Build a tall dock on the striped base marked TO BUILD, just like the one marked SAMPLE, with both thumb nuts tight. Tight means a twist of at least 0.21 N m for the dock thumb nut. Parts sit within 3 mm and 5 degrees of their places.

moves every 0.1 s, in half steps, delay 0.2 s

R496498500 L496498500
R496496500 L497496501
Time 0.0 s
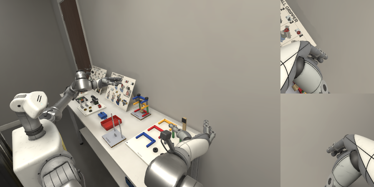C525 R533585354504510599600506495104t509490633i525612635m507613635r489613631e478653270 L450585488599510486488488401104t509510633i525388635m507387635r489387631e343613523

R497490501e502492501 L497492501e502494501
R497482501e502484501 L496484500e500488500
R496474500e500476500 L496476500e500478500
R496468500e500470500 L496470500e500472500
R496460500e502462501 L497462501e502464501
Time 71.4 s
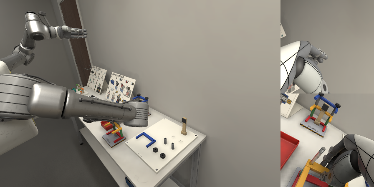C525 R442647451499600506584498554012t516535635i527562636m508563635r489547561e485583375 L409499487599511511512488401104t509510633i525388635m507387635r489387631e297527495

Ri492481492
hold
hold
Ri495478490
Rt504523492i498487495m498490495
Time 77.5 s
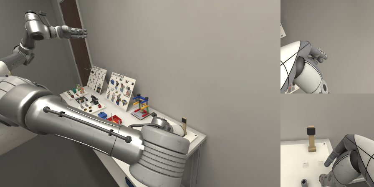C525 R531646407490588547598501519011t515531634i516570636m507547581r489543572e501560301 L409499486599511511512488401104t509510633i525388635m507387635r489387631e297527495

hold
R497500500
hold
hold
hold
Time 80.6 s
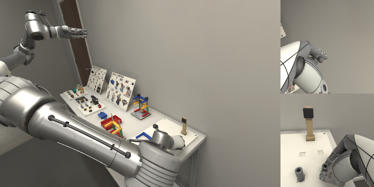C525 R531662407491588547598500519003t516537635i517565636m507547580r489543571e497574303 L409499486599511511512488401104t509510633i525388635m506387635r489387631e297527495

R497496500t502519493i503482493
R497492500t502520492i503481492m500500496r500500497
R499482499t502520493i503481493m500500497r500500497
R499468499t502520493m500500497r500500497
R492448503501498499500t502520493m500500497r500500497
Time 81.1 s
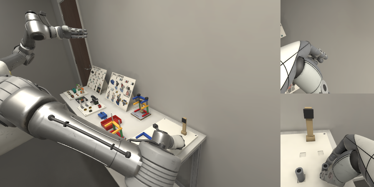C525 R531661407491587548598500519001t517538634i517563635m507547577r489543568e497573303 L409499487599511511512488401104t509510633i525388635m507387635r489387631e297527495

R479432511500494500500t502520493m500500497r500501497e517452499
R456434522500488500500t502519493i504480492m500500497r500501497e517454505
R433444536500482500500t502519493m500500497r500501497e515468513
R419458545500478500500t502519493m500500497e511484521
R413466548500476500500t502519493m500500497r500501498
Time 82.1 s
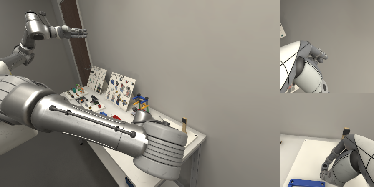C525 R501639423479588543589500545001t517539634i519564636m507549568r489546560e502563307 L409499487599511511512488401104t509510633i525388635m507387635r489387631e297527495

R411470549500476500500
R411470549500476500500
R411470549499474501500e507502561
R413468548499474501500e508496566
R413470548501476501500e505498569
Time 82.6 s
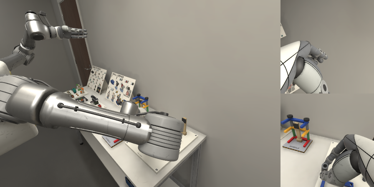C525 R478631436470588537577500564001t517539634i519564636m507549568r489547560e504564319 L409499487599511511512488401104t509510633i525388635m507387635r489387631e297527495

R411470549501476501500
R411468549500474500500
R412470547500474500500
R412470547500476500500e493496583
R416472545499478501500e492492581
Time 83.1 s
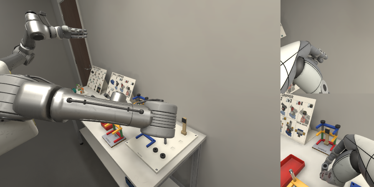C525 R454624449462588529560500580001t517539634i519564636m507549568r489547560e505564337 L409499487599511511512488401104t509510633i525388635m507387635r489387631e297527495

R427480539499480501500e488494573
R453502525500486500500e488506546
R477518511e490516523
R492518500501498501500
R497510497t505519493
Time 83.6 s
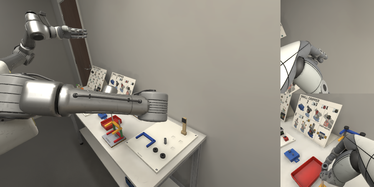C525 R437621458457588522546501589001t517539634i519564636m507549568r489547560e502564355 L409499487599511511512488401104t509510633i525388635m507387635r489387631e297527495

hold
Rt505519493
Rt505519493
Rt505519493
Rt505519493
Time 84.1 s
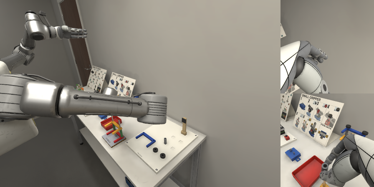C525 R436623459456587522546501589001t517539634i519564636m507549568r489547560e501567356 L409499487599511511512488401104t509510633i525388635m506387635r489387631e297527495

Rt506519493
R501498496t506519493
R503498494t506519493
Rt506519493
Rt506519493
Rt506519493
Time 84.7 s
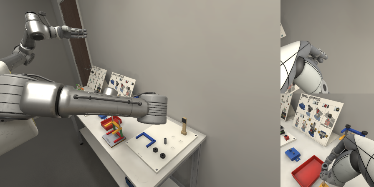C525 R436623458457587522546501589001t517539634i519564636m507549568r489547560e501567355 L409499487599511511512488401104t509510633i525388635m507387635r489387631e297527495

Rt506519493
R500502497500500497500t507519493
R500504494501498496500t507519493
R500506494500498497500t507519493
R500506497t507519493
R499506499t507519493
R499508499t507519493
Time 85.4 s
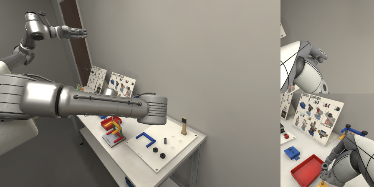C525 R436624458458588521545500589001t517539634i519564636m507549568r489547560e501567355 L409499487599511511512488401104t509510633i525388635m507387635r489387631e297527495

R500508497501500499500t508519493
R500508497t508519493
R498508496t508519493
R497508497t508519493
R499506499t508519493i501480492
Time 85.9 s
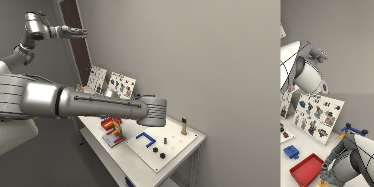C525 R437627458459588522545499589001t517539634i519564636m507549568r489547560e501569355 L409499487599511511512488401104t509510633i525388635m507387635r489387631e297527495

R499506499t508519493
R500504497t508519493i502481492
Rt508519493i503481493
Rt508519493
Rt508519493
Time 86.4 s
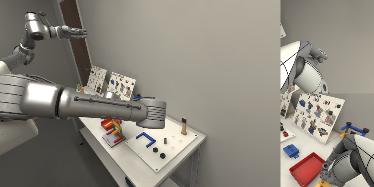C525 R437629458459588522545499589001t517539634i517564635m507549568r489547560e500571355 L409499487599511511512488401104t509510633i525388635m507387635r489387631e297527495

Rt508519493
R500506497t508519493
R500520497t508519493
R498534496t508519493e492516503
R498546496t508519493e489524501
R500546497t508518493e487528499
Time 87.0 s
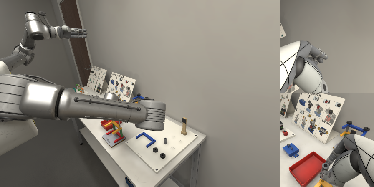C525 R436632458458588522545499589001t517539634i517564636m507549568r489547560e500572354 L409499487599511511512488401104t509510633i525388635m506387635r489387631e297527495

R500534497t508518493e490524499
R500520497t508518493e493516499
Rt508518493e496506502
Rt508518493
Rt508518494
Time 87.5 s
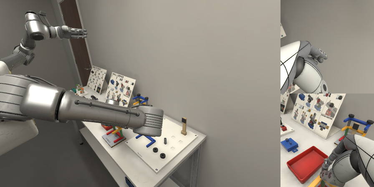C525 R436641458458588522545499589001t517539634i517564636m507549568r489547560e497578354 L409499487599511511512488401104t509510633i525388635m507387635r489387631e297527495

Rt508518494
Rt504509498i501490497
R500498497497502500500t500500499i500500501
Rt500500499i500501500
R500500497500500500500t500500499
R500498497t500499500i500500499
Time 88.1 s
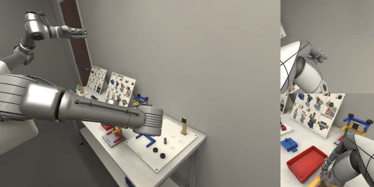C525 R436640458459589521546500589003t516538634i517566637m507549567r489547560e497578354 L409499487599511511512488401104t509510633i525388635m507387635r489387631e297527495

R500496497i500501499
R500488497t499495500i499505499m500500501
R500474497t499493500i499507499m500500502r500498505
R499454499i499505500m500498507r500497507
R499432499i500501501m500499505r500497507
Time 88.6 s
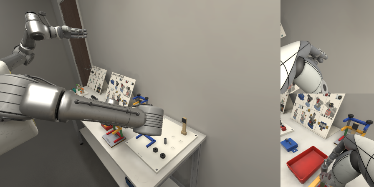C525 R436639458458588521546500589008t516534634i516569635m507549568r489547561e497577354 L409499487599511511512488401104t509510633i525388635m507387635r489387631e297527495

R514424491500502500500t500499501m500499507r500499506
R541432478500508500500i500498500m500500505e528440474
R567460464500514500500m500500506e527452449
R587494454500518500500m500500502r500500501e519476431
R595516451501520501500m499500502e511492422
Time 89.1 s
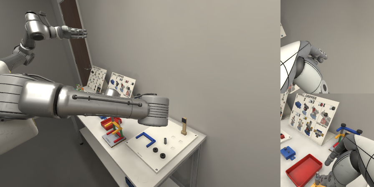C525 R442623455460588523549500587014t515530634i516572636m507547577r489544570e502566352 L409499487599510511512488401104t509510633i525388635m507387635r489387631e297527495

R596522450501522501500e506494425
R595522451500522500500e503492430
R594522453500522500500e501492433
R594522453500522500500e500490438
R595522451500522500500e497492444
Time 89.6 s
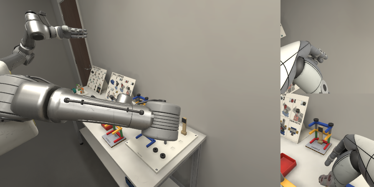C525 R468627443464588531565500576013t515530635i516572636m506547580r489543571e506562332 L409499487599511511512488401104t509510633i525388635m507387635r489387631e297527495

R595522451500522500500e496492448
R594522453500522500500e495494452
R594522453501522499500e493496456
R594522453501522499500e494496462
R595522451500522500500
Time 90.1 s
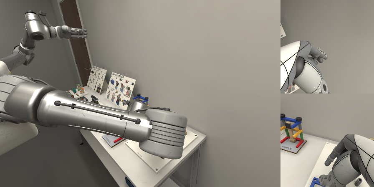C525 R494633431470588537579500562013t515530635i516572636m506547580r489543571e505559316 L409499487599511511512488401104t509510633i525388635m507387635r489387631e297527495

R594522453501520501500
R583532456501518499500
R565550467501516499500
R541558478500512500500
R519554488e490538508
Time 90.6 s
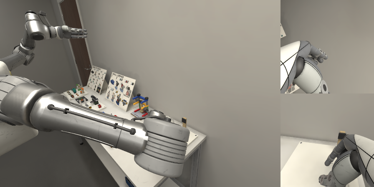C525 R518641420477588543588500547013t515530635i516572636m506547580r489543571e503559306 L409499486599511511512488401104t509510633i525388635m506387635r489387631e297527495

R503536497
R497516500
R496504499
hold
hold
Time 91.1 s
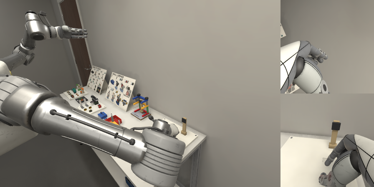C525 R522651418478587543590501544013t515530635i516572636m506547580r489543571e501567307 L409499487599511511512488401104t509510633i525388635m506387635r489387631e297527495

R497498500
hold
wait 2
R497496500
hold
hold
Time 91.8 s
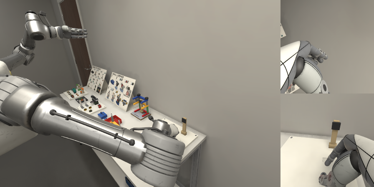C525 R522652418479587543590500544013t515530635i516572636m506547580r489543571e500568307 L409499487599511511512488401104t509510633i525388635m507387635r489387631e297527495

hold
R496508499
R494518500
R494530500
R496536499
R499534499
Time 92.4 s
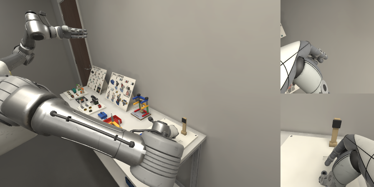C525 R522654418479588543590500544013t515530635i516572636m506547580r489543571e500569307 L409499487599511511512488401104t509510633i525388635m507387635r489387631e297527495

R497526500
R497514500
R497506500
hold
hold
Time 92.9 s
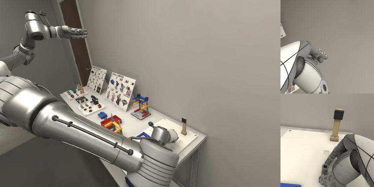C525 R522661418478587543590501544013t515530635i516572636m506547580r489543571e497576308 L409499487599511511512488401104t509510633i525388635m507387635r489387631e297527495

hold
Rt501504500i501496500
R497498497500502500500t501506500i501495500
Rt501506500i500494500
R499498499501500499500t501505500i500494500
R499496499t501505500i500494500
Rt500501499i500498499
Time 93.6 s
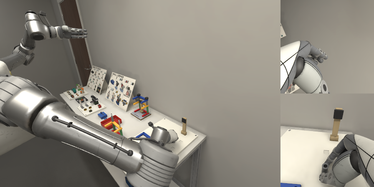C525 R522662418479587544590501543006t516535635i517567636m506547580r489543571e497577308 L409499487599511511512488401104t509510633i525388635m507387635r489387631e297527495

Rt501508497i502492497m500500499r500500499
Rt502516494i503485494m500500497r500500497
Rt502521493i503481493
R499494499t502520493m500500497r500500497
R499482499t502519494m500500497r500500497
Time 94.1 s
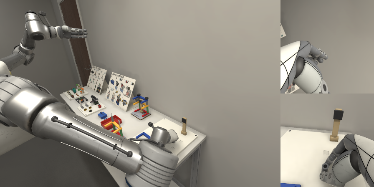C525 R522662418479587544590500543002t516537634i518564635m506547579r489544570e497577308 L409499487599511511512488401104t509510633i525388635m506387635r489387631e297527495

R494470500500498500500t501519493m500500497r500500497e514472505
R482456505500494500500t501519493m500500497r500500497
R464446510500488500500t501519493m500500497r500501497
R439446517500480500500t501519493m500500497r500501497
R422450524500474500500t501519493m500500497r500501497
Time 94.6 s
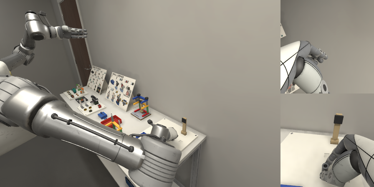C525 R520656419478587544589500545001t517538634i517563635m506547574r489544565e499572307 L409499486599511511512488401104t509510633i525388635m506387635r489387631e297527495

R412452526499472501500t501519493m500500497r500501498
R411452527499470501500t501518493m500500497e517462526
R409452529500470500500t501518493m500501497r500502499e517464532
R411452527500470500500t501518493
R411454527499470501500t501518493
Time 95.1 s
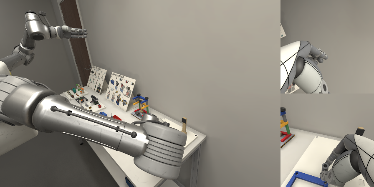C525 R501643424470588538578500563001t517538634i517563635m507548570r489545561e503563309 L409499487599511511512488401104t509510633i525388635m507387635r489387631e297527495

R411452527499468501500t501518494
R411452527499468501500t501518494
R411452527499470501500t501518494
R409452529500470500500t501519493e513468555
R411452527500470500500t501519493e512466559
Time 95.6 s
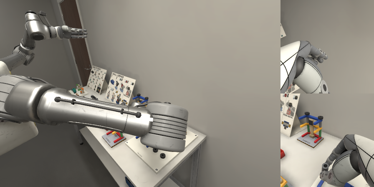C525 R477631431461588527558500582002t517538634i517563635m507549568r489547560e506555318 L409499487599511511512488401104t509510633i525388635m507387635r489387631e297527495

R418456526499472501500t501519493e509470559
R426466522499476501500t501519493e507474555
R450490514501484501500t501519493
R473514506501492501500t501519493
R490518499t501519493
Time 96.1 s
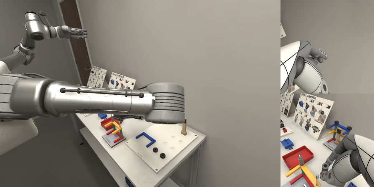C525 R455620438455588516536501593002t517538634i517563635m507549568r489547560e508548332 L409499487599511511512488401104t509510633i525388635m507387635r489387631e297527495

R499508499t501519493
R499502499500500500500t501518493
R499500499t501518493
Rt501518493
Rt501518494
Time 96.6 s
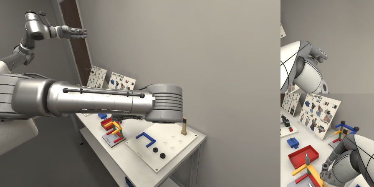C525 R452623439454587515532501595002t517538634i517563635m507549568r489547560e508550334 L409499486599511511512488401104t509510633i525388635m507387635r489387631e297527495

Rt501518494
R500502497503500500500t501518494
R500508497507498498500t501519494
R500510497t501519493
R499508499t501519493i503481492
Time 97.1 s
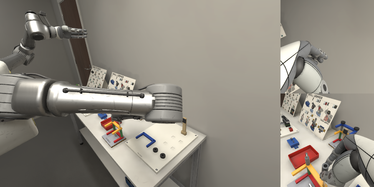C525 R452623439454587516532500595002t516538634i517563635m507549568r489547560e508551334 L409499487599511511512488401104t509510633i525388635m507387635r489387631e297527495

R499508499t501518493
R499508499t501518493
R499508499t501519493
R499508499t501519493i503482493
R499508499t501519493
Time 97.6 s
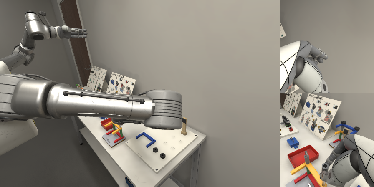C525 R452626439454587517531498595002t516538634i517563635m507549568r489547560e507555332 L409499487599511511512488401104t509510633i525388635m506387635r489387631e297527495

R499506499t501519493
R499506499t501519494
R500508497t501519494
Rt501519494
R499500499t501519493
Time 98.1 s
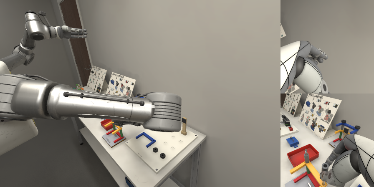C525 R452628439454587517531498595002t516538634i517563635m507549568r489547560e507556333 L409499487599511511512488401104t509510633i525388635m507387635r489387631e297527495

Rt501519493
Rt501519493
Rt501519493
R499510499t501519493
R499524499t501519493
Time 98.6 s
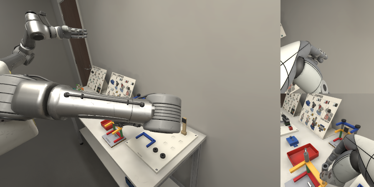C525 R452629439454587517531498595002t516538634i517563635m507549568r489547560e507557332 L409499487599511511512488401104t509510633i525388635m507387635r489387631e297527495

R499538499t501519493
R497548497t501519493
R497542497t501519493
R499530499t501519493
R499514499t501519493
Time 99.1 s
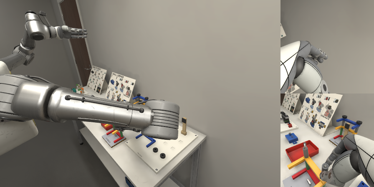C525 R452637439454587517531498595002t516538634i517563635m507549568r489547560e505563332 L409499487599511511512488401104t509510633i525388635m507387635r489387631e297527495

R499504499t501519493
Rt501519493
Rt501519493
Rt501516494i503484494
Rt500507498i501493498
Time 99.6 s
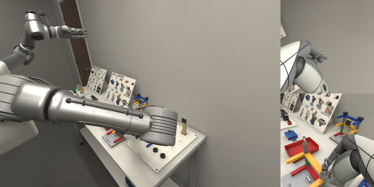C525 R452641439454587517531498595002t516538634i517563635m507549568r489547560e504567332 L409499487599511511512488401104t509510633i525388635m506387635r489387631e297527495

R499500499500502500500t500499500i500501500
hold
R499498499500500500500i500501500
Rt500499500
R499496499t500498500i500502500
R497486497t499494500i499506500m500500502r500499502e505484510
R497472497t499494500i499507500m500499505r500498506
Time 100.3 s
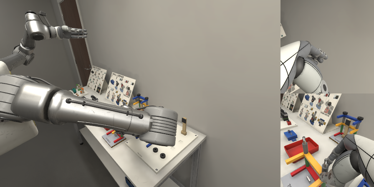C525 R452641439454587517532498595005t516535634i517565636m507548568r489547560e504567332 L409499487599511511512488401104t509510633i525388635m507387635r489387631e297527495

R499452499i499505500m500497506r500497507
R499434499m500499507r500498507
R514422499500502497500r500499505
R534420498497506494500m500501505
R564444498497510492500m500500502r500500502
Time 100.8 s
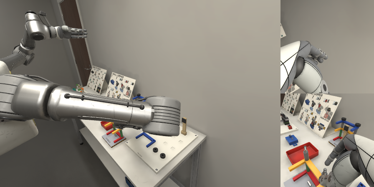C525 R452630439455587518532498595014t515529634i516573636m507546575r489544569e506559332 L409499487599511511512488401104t509510633i525388635m507387635r489387631e297527495

R586476497495512488500m500500502e507444493
R598498496494514486500m500500502e504458496
R599500498492516488500e503464497
R599502498492518488500e501474499
R599500498492518485500e502472504
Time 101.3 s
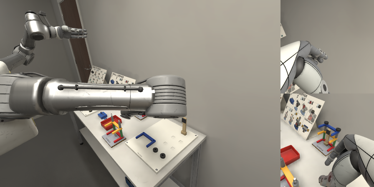C525 R473621439465592518542498591015t515529634i516573636m507546579r489544571e509543329 L409499487599511511512488401104t509510633i525388635m507387635r489387631e297527495

R598502496492516485500
R599500498491516486500
R599502498491518486500
R599502498491518486500
R596502498491516486500
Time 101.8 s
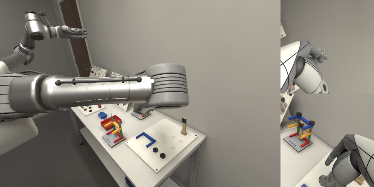C525 R500622439478596515555499584015t515529634i516573636m507546580r489544571e509536329 L409499487599511511512488401104t509510633i525388635m506387635r489387631e297527495

R596500498491516486500e500488527
R598500499489516488500e500490533
R599502498489518488500e499492540
R598502499489518488500
R598500499489516488500
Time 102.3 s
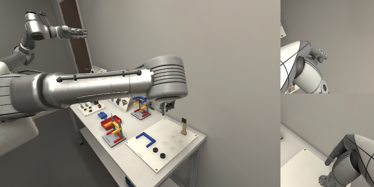C525 R527623438490599509567500574015t515529634i516573636m507546580r489544571e509533334 L409499487599511511512488401104t509510633i525388635m507387635r489387631e297527495

R591504498488516489500
R581504500491514489500
R554516500494510492500
R527528500
R507526498
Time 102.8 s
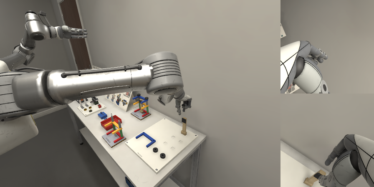C525 R552625438499600501576500564015t515529634i516573636m507546580r489544571e509532344 L409499487599511511512488401104t509510633i525388635m507387635r489387631e297527495

R499512499
hold
hold
hold
hold
